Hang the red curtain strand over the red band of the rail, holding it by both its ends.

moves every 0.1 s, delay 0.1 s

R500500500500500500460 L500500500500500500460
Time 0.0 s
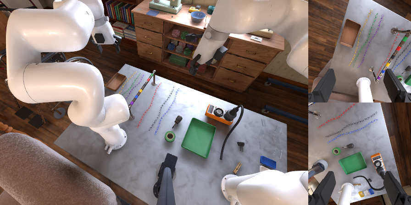C557 R550606359493600505577502564089e594559259 L441623409506600505599495491089e455561301

R494505499502501500460 L505502501501499502460
R484512497504504500460 L513506503502498505460
R471522492508506500500 L526511505504497508500
R462529489511508500460 L534516507506495511460
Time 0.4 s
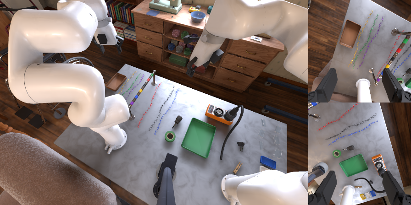C557 R546609359493599508579500561083e594559258 L444624410502600506600499493081e455561300

R457535487513508500460 L541518506507495512460
R456539486513508501463 L543520504507495513466
R458539485513508502500 L544520502508496512500
R458539483512508502500 L547521500508496511500
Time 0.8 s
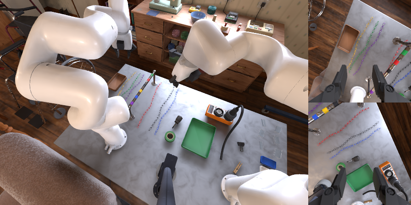C557 R530623354495597525585491551048e595559252 L460631412485598514599515501045e458562297

R459541482512507502500 L547522499508497510500
R460543481511506502500 L548524497508497510500e512502503
R462544480511505503500 L549526495508498509500
R463543480510505503500 L550527494508498508500
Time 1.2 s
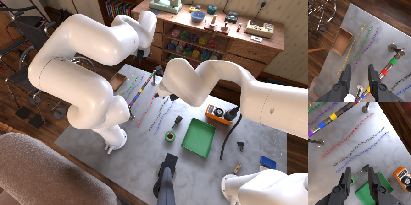C557 R514639347496592539590487541034e592559253 L478640412471593523596528508034e462562298

R464544479510504504500 L549528493508499507500
R465545479509503504500 L549529492509499505500e510500517
R465546478508503505500 L549532491509500504500e513501517
R467545479507502506500 L547534492510501502500e521505513
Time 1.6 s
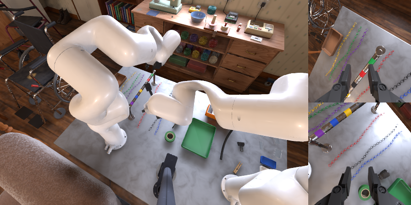C557 R500656339494586550593486534034e587560260 L498652409462587533593536513034e466562304

R467544480506501507500 L544538494511502499500
R468545479505500508500 L540544497511503497500
R470543481504499509500 L528550503511503493500
R472539484503498510500 L516554510512504488500
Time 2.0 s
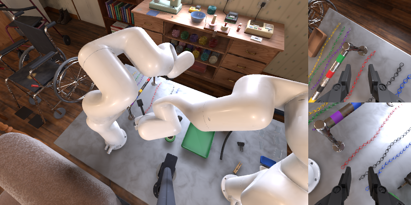C557 R487674332487582556595493532034e577565272 L515667407463581545593533516034e477566306

R477531489501498509500 L502548515511504487500
R484520493500498507500 L494535515508504488500
R493509498500499504500 L493518512504503492500
R497504498 L494508507502502496500
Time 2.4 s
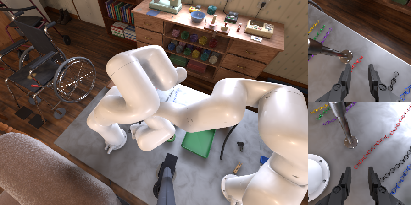C557 R480684328478579557594502534034e569570278 L516684411478580556597517515034e491575304

hold
R500500501
hold
hold
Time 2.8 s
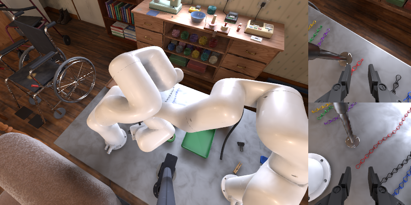C557 R479685327477579557594503534034e569571279 L516685412480579558598515514034e492576305

R499501501500500501494 L499501501500500500494
R498507506500498502500 L498507506501500499500
R496515511500496504500 L496515511502499499500
R497522514499496504500 L495520513502499499500
R496523511499496504500 L496522512
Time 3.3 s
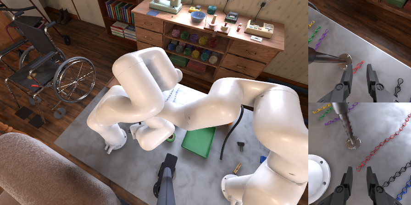C557 R478688330474578557593505536028e568573281 L515688415480579558598514515028e495578307

R496517508 L496518509501500499500
R498512506 L498513505
R498505503 L500506503
hold
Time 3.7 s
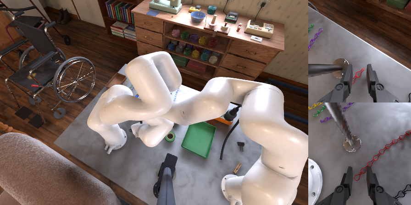C557 R477695333469578555591509540028e565577287 L514695418481578559598513515028e501583311

hold
hold
R501502500500500500472 L498502500500500500472
hold
hold
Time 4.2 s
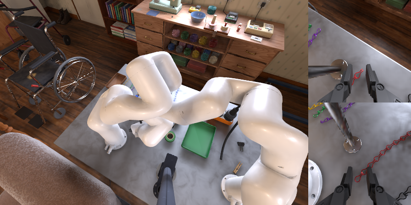C557 R477695333469577555591509540028e565577287 L514695418482578560598512515028e501584311

R499502499
hold
hold
hold
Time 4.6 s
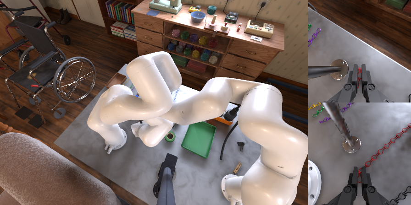C557 R477695334469577555592508539007e565577287 L514695419482578560598511515007e501584311

hold
hold
hold
R502497501 L501491499
R505492503500499500500 L505480498499501500500
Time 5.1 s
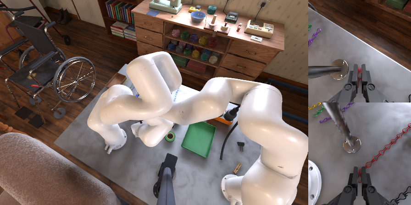C557 R477695334469577555592509539007e565577287 L514695419482578560598512515006e501584311

R510483507 L512461498499503500500
R514477510501500499500 L513450497498503500500e463468492
R516472512502501498500 L512442497497504500500
R517470512502501498500 L507440500496503500500
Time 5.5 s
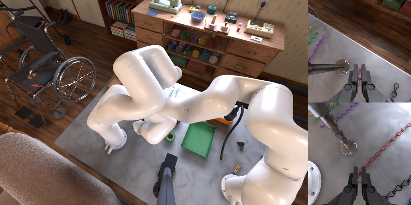C557 R480690336469577555591508540007e568574285 L517683417484579559599512511006e492576308

R518467513503501498500 L501441502495504501500
R520466512503501497500 L496441505494505501500
R522463513504502497500 L486444509493506501500
R525461513504502496500 L480447513492506500500
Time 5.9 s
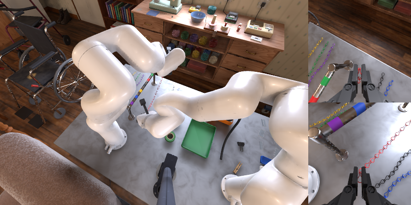C557 R487677340472576559592504539007e576567278 L518659418488582556599512504006e473564308

R526459514504502496500 L472453515492506500500
R528458515504501496500 L467455516492508500500
R530458518504501497500 L460460517493509499500
R532458520503500498500 L455466517493510497500
